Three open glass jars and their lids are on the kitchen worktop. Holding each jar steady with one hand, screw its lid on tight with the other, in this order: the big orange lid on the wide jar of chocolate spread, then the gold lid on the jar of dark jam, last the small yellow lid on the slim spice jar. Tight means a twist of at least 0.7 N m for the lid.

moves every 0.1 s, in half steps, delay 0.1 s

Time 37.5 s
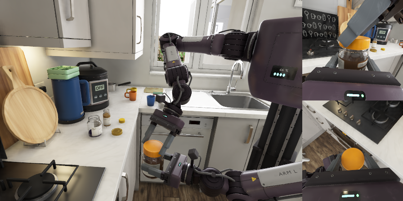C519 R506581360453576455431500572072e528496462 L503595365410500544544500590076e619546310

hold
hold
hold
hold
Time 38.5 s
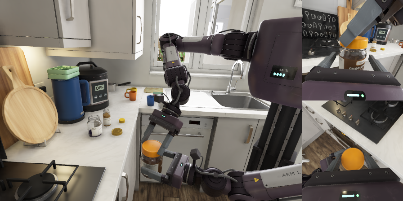C519 R503582362452576456432500574072e529496463 L507594363410500544544500590104e621546305

R435498533500514500500 L578498461
R422500539500516500500 L567496468
R418500540501516502500 L547498480
R414500541500518503500 L523498490
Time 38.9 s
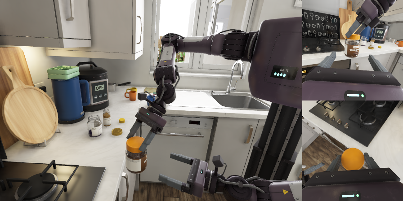C519 R486582369448577462441500581072e531496466 L520594356410500544544500590104e629544294

R416500541498518501500
R418498540500518500500
R417498538501518502500
R418498537500518503500
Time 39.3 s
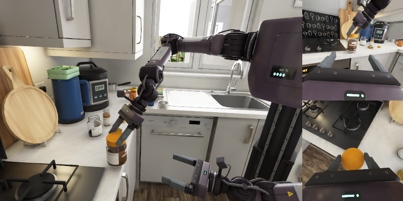C519 R466584378443577470453500588072e530496464 L521594356410500544544500590104e629544293

R419498539498516501500
R418498540500516500500 L506498500
R418498543501518502500
R418498540501518502500
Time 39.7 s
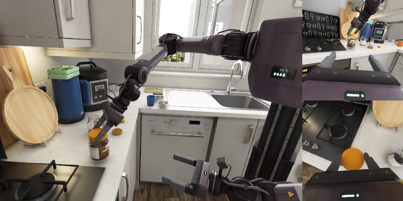C519 R446585387440577478465500594072e527497460 L521594356410500544544500590104e630544293

R418498540501518502500e475498456
R418496540498518501500e475498453
R419496541500518503500e476504449
R421496540501518502500e476512439
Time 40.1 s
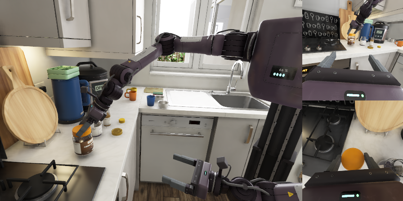C519 R426586396437576486478500598072e522497450 L521595356410500544544500590104e630544293

R422498539500516500500e476518433
R434500534500514503500e480520435
R448502529501512502500
R472506517501508502500
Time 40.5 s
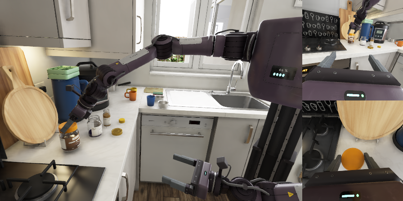C519 R410587403436577493489500599072e518500437 L521595356410500544544500590104e630544293

R491508508501504502526
R501506504
R505502503
hold
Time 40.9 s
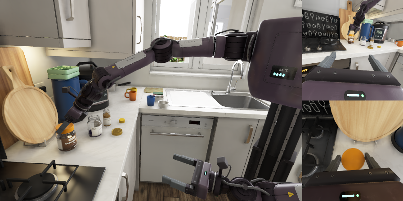C519 R408589405436576494491500600090e517503434 L521594356410500544544500590104e630544293

hold
hold
hold
hold
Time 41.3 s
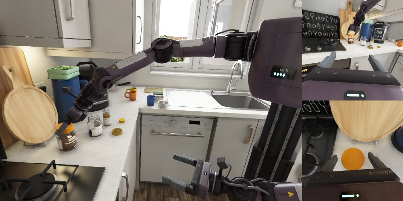C519 R408590404436576494491500600098e517503434 L521595356410500544544500590104e630544293

hold
hold
R507496499
hold
hold
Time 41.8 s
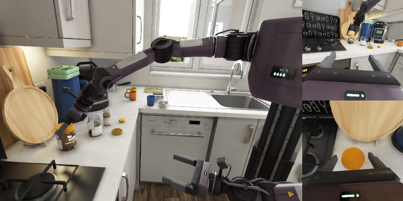C519 R408590404436576494491500600098e517503434 L521594356410500544544500590104e630544293

R504496502
R508490501 L502498509500502500494
R517482501 L504496526500504500500
R528466505499500498483 L505496536498506501500
R540448510499502496500 L505498539498508501500
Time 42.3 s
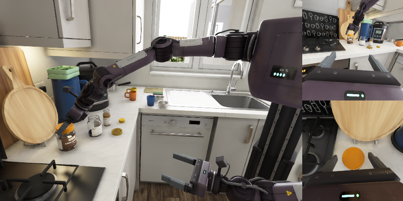C519 R410587404436577494491500600098e518500439 L521594359411500546546500589098e628544295

R547440520501504489500 L504498531500506500500
R550444533501508480500
R553460552500512473500
R558482572501512467500 L503498497
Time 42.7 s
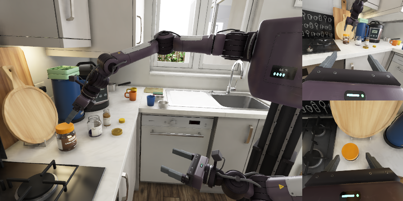C519 R420576410444583497496501600081e521493450 L521594365413500549549500587098e627545296

R560500583501512465500
R561510585499514466500
R553512570499512472500
R538510549500508482500
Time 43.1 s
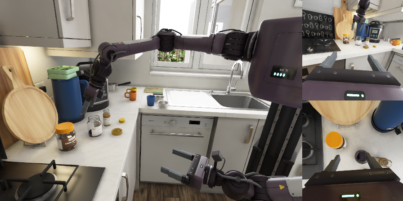C519 R432576428466594501505500600081e524493454 L521594364413500549549500587098e627544296

R524506527501504489500
hold
hold
hold
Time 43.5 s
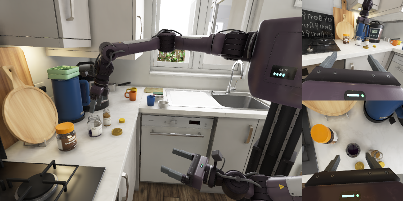C519 R436578433473596502508500600081e524493454 L521594364413500549549500587098e627544296

hold
hold
R504508502
R501522502
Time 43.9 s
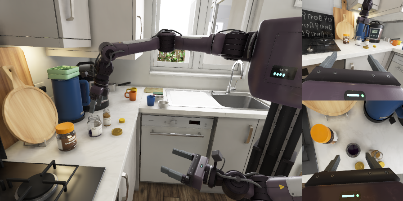C519 R436579433473596502508500600081e523493454 L521594364413500549549500587098e627544296

R497536503
R493546501
R493544501
R493536501500500500460e486512462
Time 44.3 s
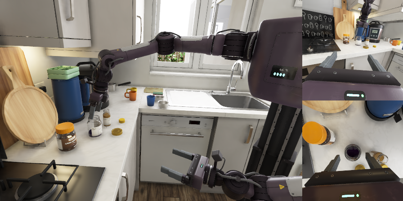C519 R433589434473596502508500600081e521497450 L521594364413500549549500587098e627544296

R497522503500500500460e486510469
R500508500498500501460
R506504500498500501460
R504498502501500502460
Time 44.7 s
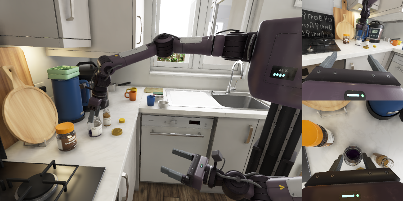C519 R432593434473596502508500600054e520498447 L521594364413500549549500587098e627545296

R503496500501500502490
R504496499500500500490
R504496499500500500490
hold
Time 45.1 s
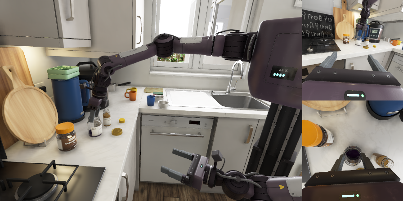C519 R432593434473596502508500600054e520498447 L521594364413500549549500587098e627545296

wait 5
R504496499
hold
hold
R506490498
R510484494
R525480483500498500500
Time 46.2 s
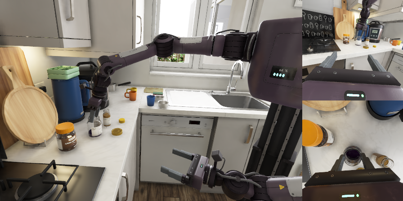C519 R432592433473596502508500600054e521497448 L521594364413500549549500587098e627545296

R543478467500496500500
R563480453498494501500
R576486444500490500500
R581490437500490500500
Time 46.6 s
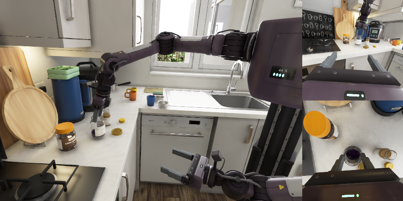C519 R443589425473596501504500600054e525495457 L521594364413500549549500587098e627545296

R578490434500490500500
R578492434499490498500
R579492436499492498500
R581492437500492500500e502496499
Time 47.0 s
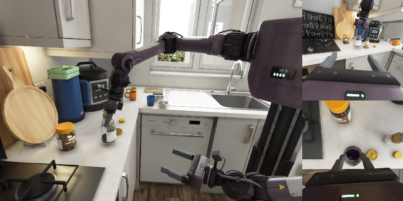C519 R460587411473596499496500600054e528495462 L521594364413500549549500587098e627545296

R581490437500490500500e496492493
R581490437499490498500
R579492436499490498500
R578492437500490500500
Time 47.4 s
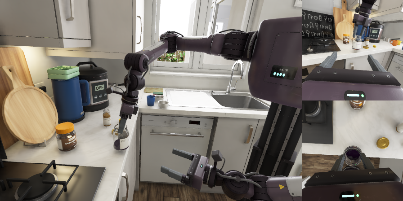C519 R477586397473596497489500599054e527494461 L521594364413500549549500587098e627544296

R578490437500490500500
R579490436500490500500
R578492437500492500500e473490451
R576492438500492500500e475488447
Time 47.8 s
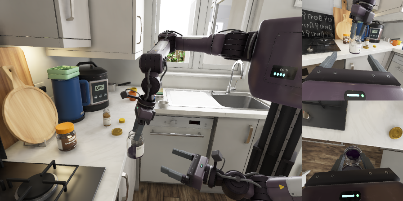C519 R494585383473596495482500598054e523493453 L521594364413500549549500587098e627544296

R570490444500492500500e477492446
R554492458500492500500e483494456
R536494474
R519496489
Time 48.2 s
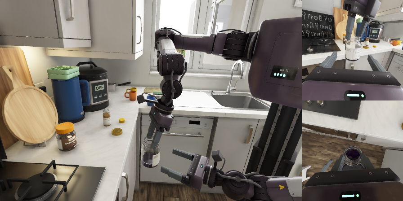C519 R507584372473596494476500597054e520492444 L521594364413500549549500587098e627545296

hold
hold
hold
hold
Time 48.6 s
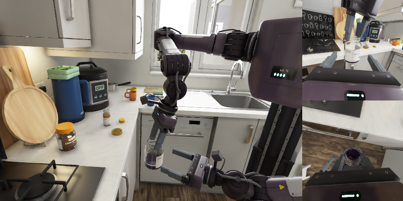C519 R508584371474596494476500597054e519492444 L521594364413500549549500587098e627545296

hold
hold
R503498500
R501498502
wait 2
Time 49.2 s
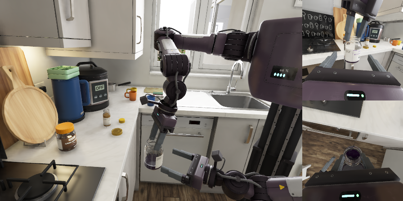C519 R508584371474596494476500597054e519492444 L521594364413500549549500587098e627545296

hold
L494498505
L479498513
L460498524
L448500532
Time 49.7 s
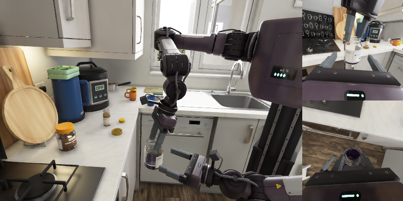C519 R508584371474596494476500597054e519492444 L517594366413500549549500587098e624546301

L447498533
L453498528500500500460
L469496519500500500460
L485496510500498500460
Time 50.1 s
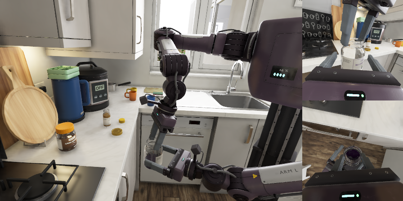C519 R508584371474596494476500597054e519492444 L505595373413500549549500587098e618547312

L497498503500498500460
L501498502500500500460
L503498500500500500490
L503498500500500500490
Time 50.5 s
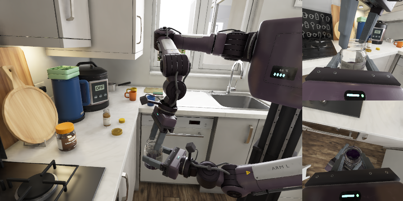C519 R508584371474596494476500597054e519492444 L504594374413500549549500587071e618547313

L503498500500500500490
hold
hold
hold
R504496499
hold
hold
R504498499500500500527
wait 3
